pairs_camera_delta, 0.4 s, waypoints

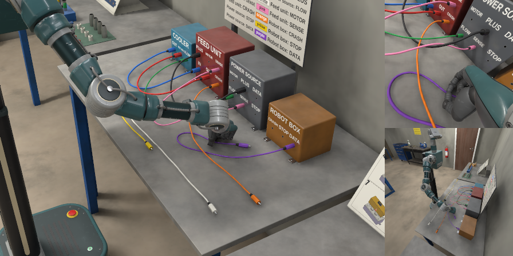R 70 48 1682, -18 75 64, 47 -51 72, 0, tips 18 39 107, 19 51 108, 7 45 63, -10 43 56, -22 42 51. Base. Camera 989, 0 -82 -57

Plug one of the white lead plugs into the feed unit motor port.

position x=-2 y=+17 z=-22 rotation rx=+0.0 ry=+0.0 rz=+0.1 thumb thumb_x=+3 thumb_y=+24 thumb_z=-18 index index_x=+6 index_y=-22 index_z=-19 middle middle_x=+0 middle_y=+0 middle_z=+0 ring ring_x=+0 ring_y=+0 ring_z=+0 little little_x=+1 little_y=-1 little_z=+0 | base forward=+0 left=+0 turn_left=+0.0
